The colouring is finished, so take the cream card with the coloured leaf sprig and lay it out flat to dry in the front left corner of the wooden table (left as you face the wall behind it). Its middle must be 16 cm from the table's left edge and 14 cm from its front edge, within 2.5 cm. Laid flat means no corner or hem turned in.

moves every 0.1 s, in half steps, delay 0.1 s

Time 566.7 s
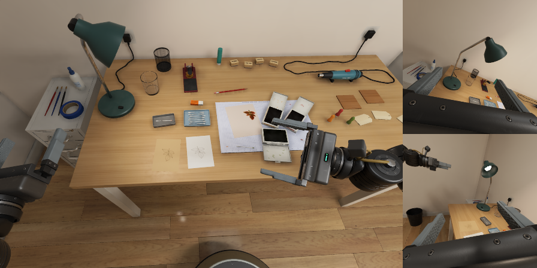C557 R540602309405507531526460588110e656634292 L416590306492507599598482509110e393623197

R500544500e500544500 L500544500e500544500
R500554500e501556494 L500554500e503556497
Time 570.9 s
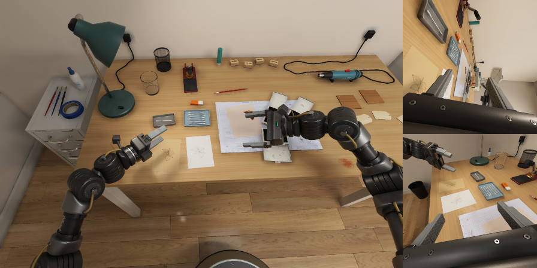C557 R543655357414546520515484598110e645647305 L470659355568518571529404496071e406668249

R509522552488500489500 L612500533481528492495
R509522552488500489500 L610500532482528497500
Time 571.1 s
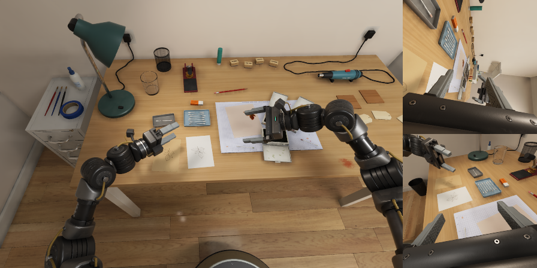C557 R543657362415550518513487598110e641643307 L481659358576518563524403499067e412668259

R510520551488500489500 L608500531482528499494
R509520549490500488500 L600502532481528502500
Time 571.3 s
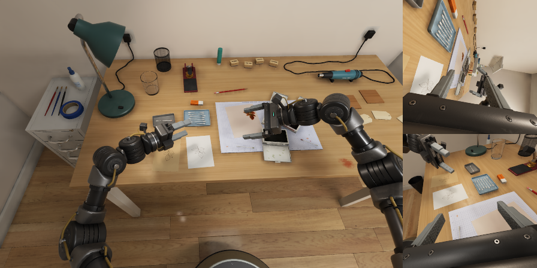C557 R544659367417554515512491599110e637639309 L492659362582521554523403503062e419666269

R508522545490500488500 L592504531479526509493
R505522542490500488500 L582506531479524519500
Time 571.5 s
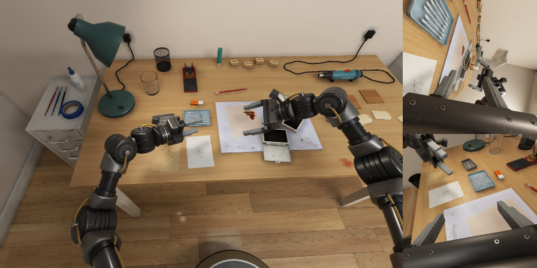C557 R545661372419558513512494599110e631633311 L503659365586524544523403507056e426662278

R505524537492500491500 L572508532480520526493
R498526530495502494500 L559512532484514531500
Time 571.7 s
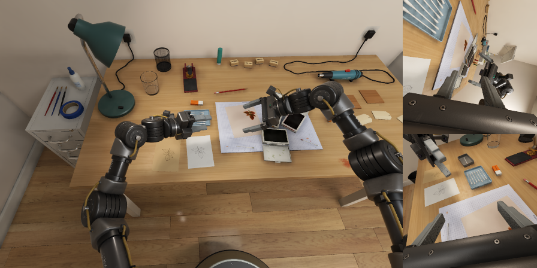C557 R546663376422561510511498599110e624627312 L511660368588531535529405512049e433655287

R492532522e442484501 L550518534488508536494
R488532517497502497500e450492499 L540524534492500538500
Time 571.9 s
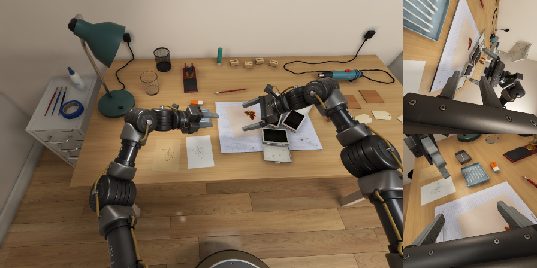C557 R545667380423563509511499599110e613623313 L519662372586545526542411516036e446641297

R489532512499500498500e459502500 L535528534495498529500
R488530507 L534536529498498517500
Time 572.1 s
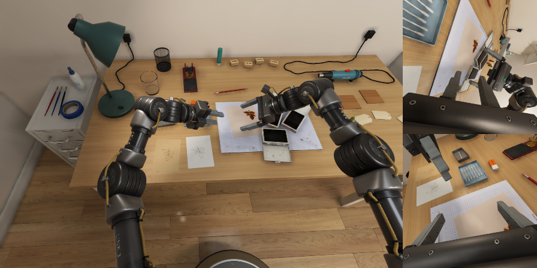C557 R545669381424564509512500599110e611622313 L522663375581553525550415517036e449636299

R487524506 L533536528
R487526503 L533544525
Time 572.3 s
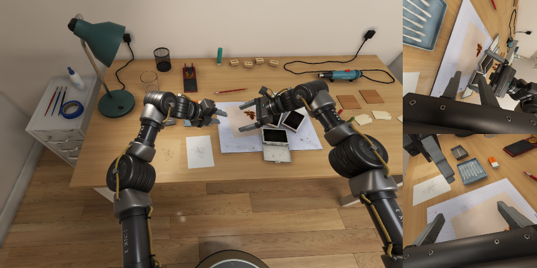C557 R543673382424564509511500599110e606624313 L526667379577559525556419518036e459633303

R488520502 L525536518
L513520510
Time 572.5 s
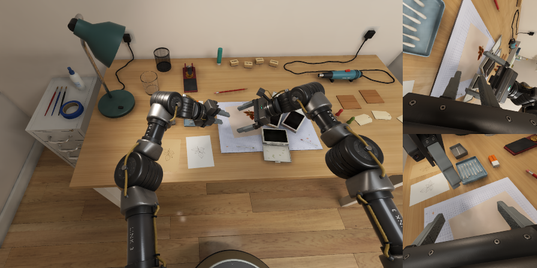C557 R542675382424564509511500599110e606625313 L528671380577559525556419519036e461633303

hold
hold
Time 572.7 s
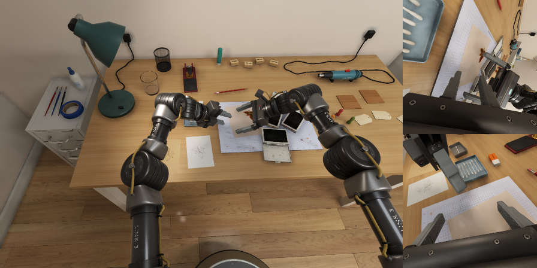C557 R541676382424564509511500599110e605625313 L530673382577559525556419519036e464634304

hold
R504512502 L507506502
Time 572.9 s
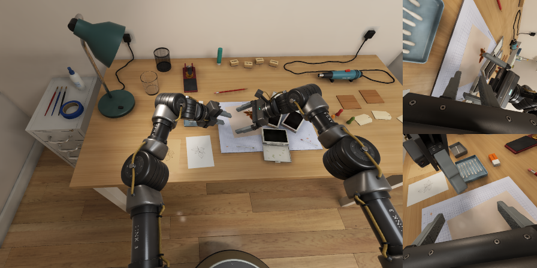C557 R541676382424564509511500599110e605625313 L530673382577559525556419518036e464634304

R504524505 L511512504
R504532505 L515514506
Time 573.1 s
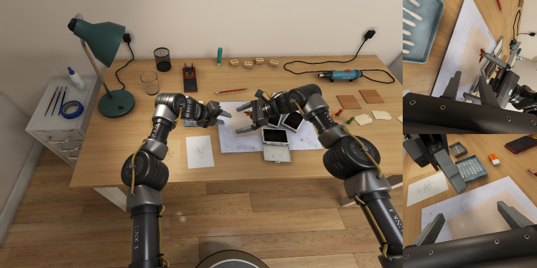C557 R541676382424564509512500599110e605626313 L530673382577559525556419519036e464634304

R504532505 L513514507
R503530503 L515512506
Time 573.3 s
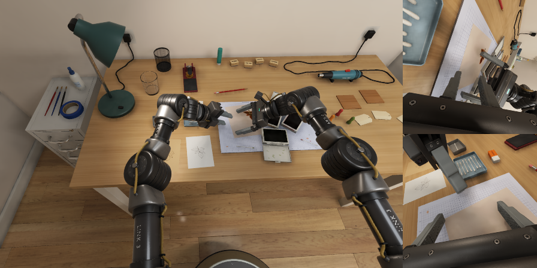C557 R542681383424564509511500599110e604628313 L532675383577559525556419519036e467634305

R503528503 L512514506
R500524500 L511512507
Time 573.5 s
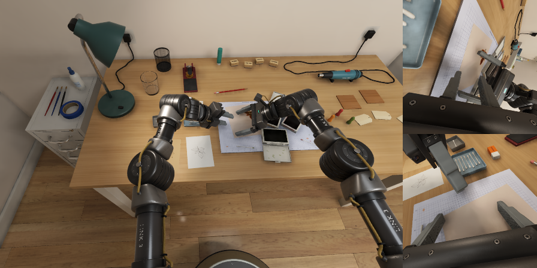C557 R542683383424564509511500599110e603629313 L533676383577559525556419519036e468634305

R500528500 L509512505
L505510506
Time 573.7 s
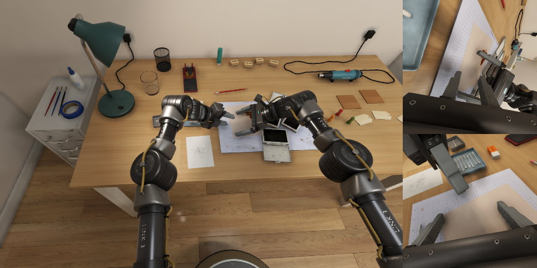C557 R542683383423563509511500599110e603630313 L534677383577559525556419518036e471634305

hold
hold
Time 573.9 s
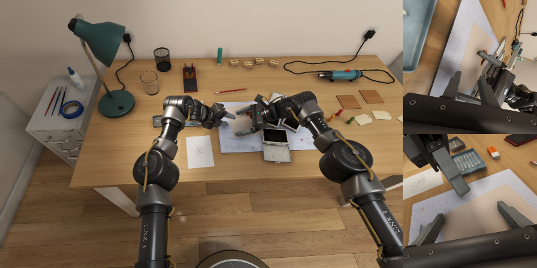C557 R542683383423563509511500599110e603630313 L535678383577559525556419518036e472634305

hold
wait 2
L502504506
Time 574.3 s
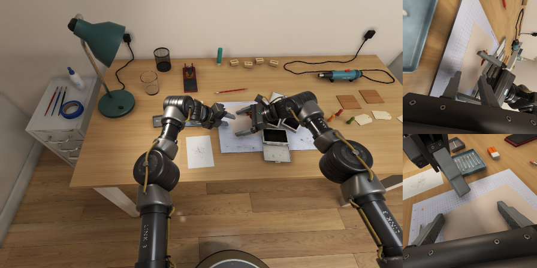C557 R542683383422562509511500599110e603630313 L535678384577559525556419518036e472634305

L501506507
L501506507
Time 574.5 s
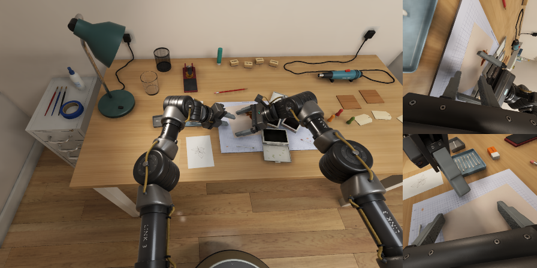C557 R542683383422562509511500599110e603630313 L535678384577559525556419518036e473633305

hold
hold
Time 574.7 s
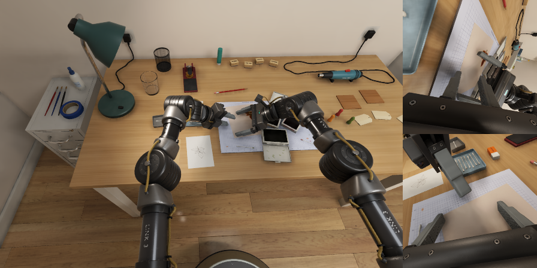C557 R542683383422562509511500599110e603630313 L535678384577559525556419518036e473633305

R500528500498500494494
hold
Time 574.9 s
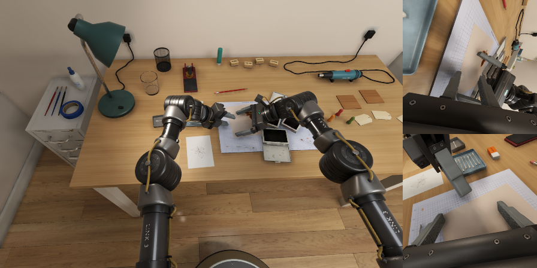C557 R542683383422562509511500599110e603630313 L535678384577559525556419518036e473633305

hold
hold
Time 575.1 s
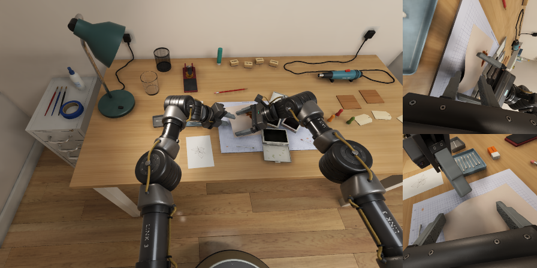C557 R542683383422562509511500599105e603630313 L535678384577559525556419518036e473633305

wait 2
L513508503
L524510504
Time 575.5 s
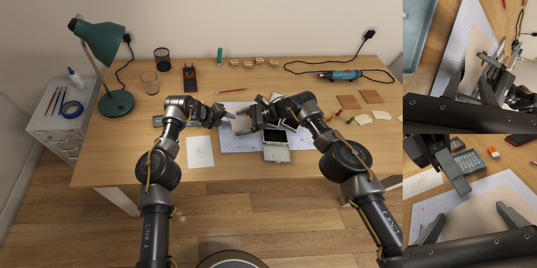C557 R542683383422562509511500599105e603630313 L535678384577559525556419518036e473633305

L528510506
R501526502499500496504 L520508509
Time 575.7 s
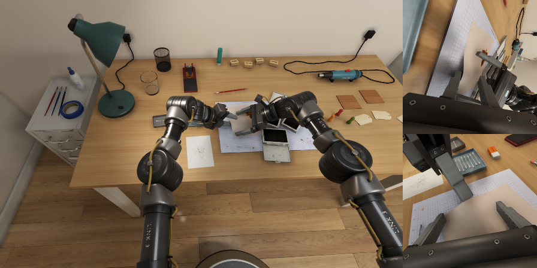C557 R542683383422563509511500599105e603630313 L538679384577559525556419518036e474634305

R500512500e492500499 L516504507
R502494499 L512504506500500497463
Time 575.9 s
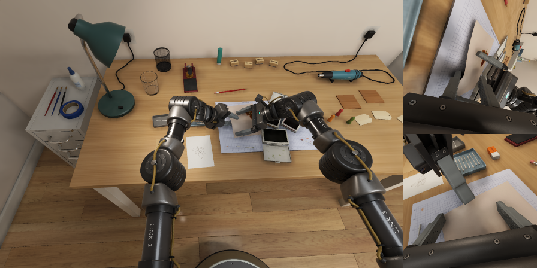C557 R542683384423563509511500599108e603630313 L538680385576560525557420519037e477633306

R507472497
R516452495
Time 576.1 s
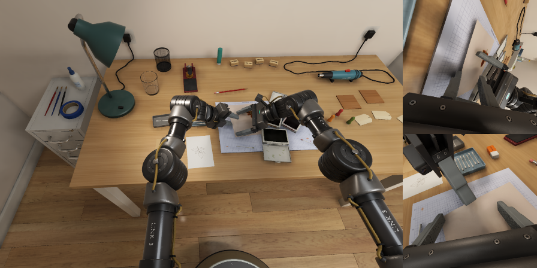C557 R543682384423564509512500599109e603629313 L540680385577559525556419519027e478632306

R531438490e558468502
R540434483e582472500
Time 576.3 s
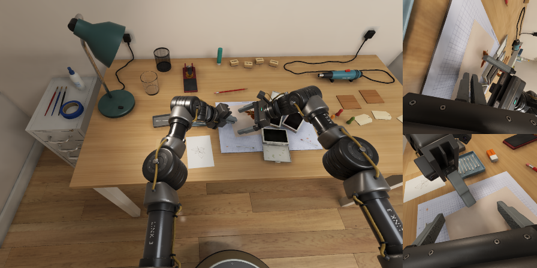C557 R545677383424564509512500599109e605627313 L540680385577559525556419518000e478633306

R549436478500504500500 L500500500
R557434472500508500500 L500498500
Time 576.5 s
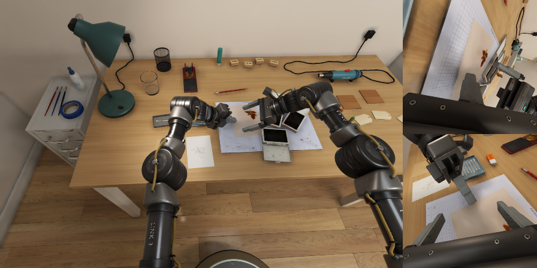C557 R549671381424564509512500599109e613624313 L540680385577558526556419518000e477633306

R565432466501512502500 L493482498
R568432460500512503500 L485464494
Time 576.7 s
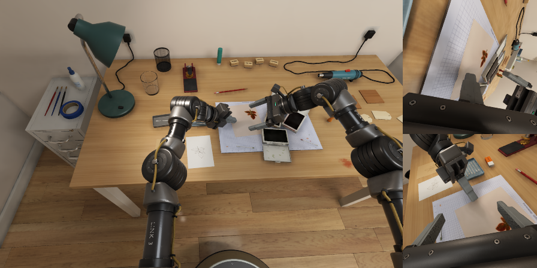C557 R555664379424564512515500599109e625624312 L540680385577558525555419518000e477633306

R564440458500512503500 L471442490
R559448458500510503500 L463430486
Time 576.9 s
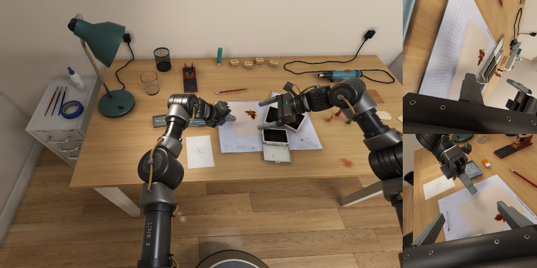C557 R562657375424563516520500598109e637625310 L538675385577559526556419519000e475632306

R552456463500510503500 L455422485500500497500
R547460469500508503500 L455422485
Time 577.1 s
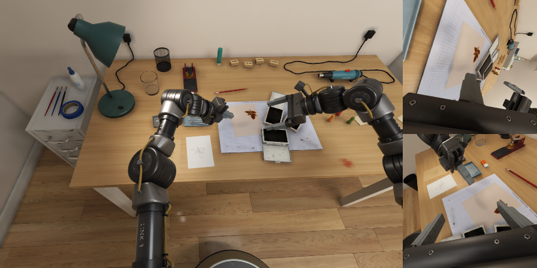C557 R569652370424563519525500597109e650626305 L533666383577558526555419518000e467629305

R541466475500506503500e554486474 L457426486502500496500
R531472478500504503500e546484478 L463438486502500496500
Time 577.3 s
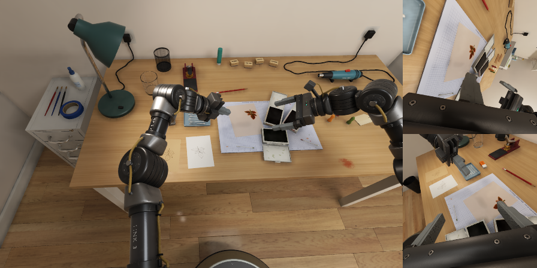C557 R572649368425562521527500596109e652626304 L530660382578557526555418518000e464628304

R519482485 L477464490
R506494495500502500500
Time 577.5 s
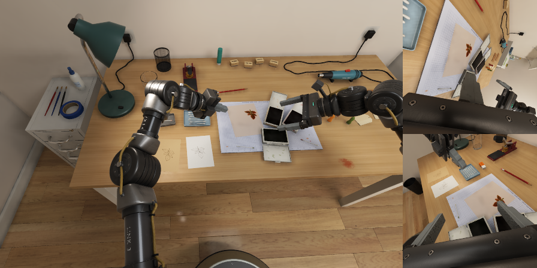C557 R575646366424561522528500596109e657624302 L526654380578556527553417518000e459626303

hold
hold
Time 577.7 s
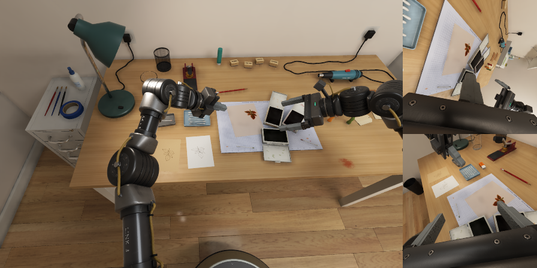C557 R575646366424561523529500596109e659624301 L526653380578556527553417518000e458625303

hold
hold
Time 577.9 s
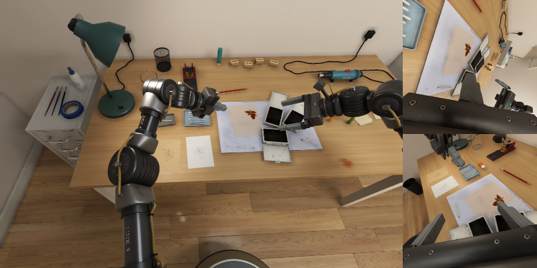C557 R575646366424561523529500596109e659624301 L526654381578556527553417518000e459625303

hold
L500498497
L499498496
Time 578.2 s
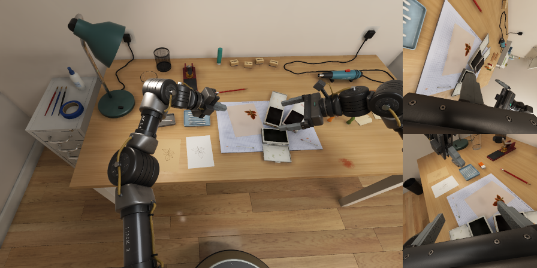C557 R575646366424561523529500596109e659624301 L526654380578556527553417518000e459625303

L499498496
hold
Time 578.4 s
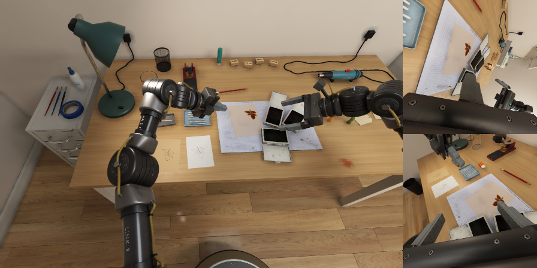C557 R575646366424561523529500596109e659624301 L526653380578556527553417518000e458625303

hold
R483514511499496498500 L504508502500502500510
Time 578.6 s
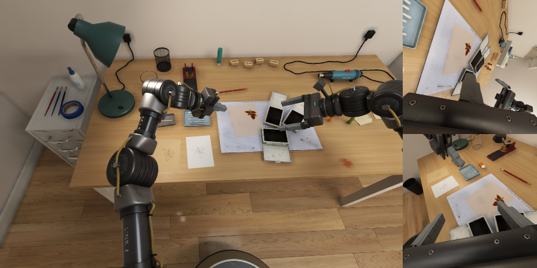C557 R575646366424561523529500596109e659624301 L526653380578556527553417518000e458625303

R465528523499494498500 L505516503500502500511
R448540534499490498500 L508526507
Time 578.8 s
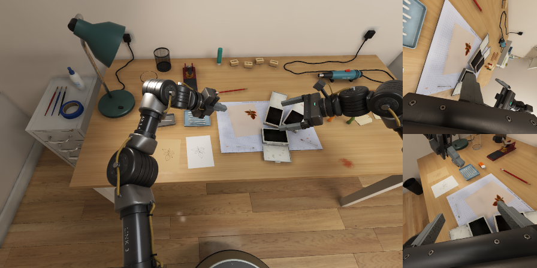C557 R575646366424562522528500596109e658624302 L526654380578556526553417518000e458625303

R445544540500490497500 L508530507498500501510
R439548542500488497500 L512530506500500503500
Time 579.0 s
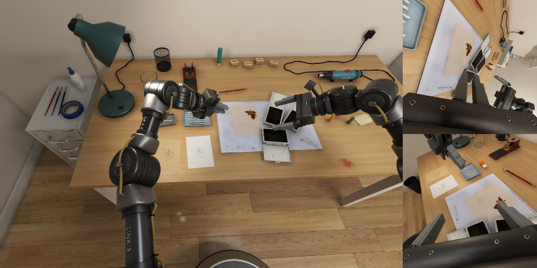C557 R568652371424562518524501597109e648624306 L527657381579556526553417518017e460627303

R434554543500488497500 L512532506500500503509
R433562544500486497500 L511536507
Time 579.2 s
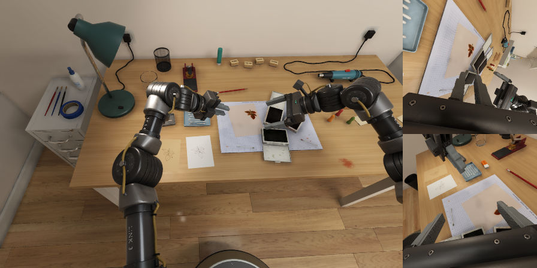C557 R564655374424563516521500598109e643623308 L528659381578557526554418518019e461627304

R433566541500488497500 L512540508498500501506
R439566536500492497500 L515538509500500503500
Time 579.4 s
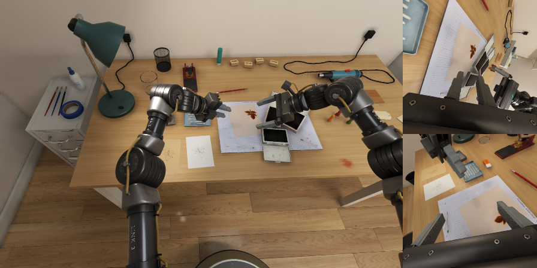C557 R557661378424564512516501599109e632622311 L529663382578557525555418518028e463628304

R447564527 L516536507
R458560518 L518534506
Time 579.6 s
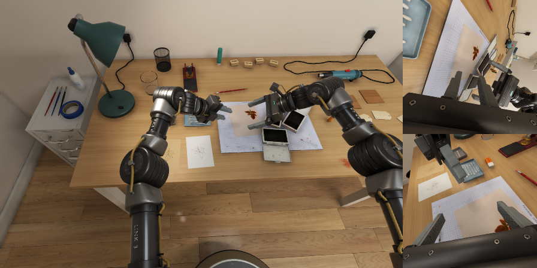C557 R551668382424564509512501599109e618621313 L530667383577558525555419518034e465629304

R468556511 L518534506
R482550507 L516532507498500501500
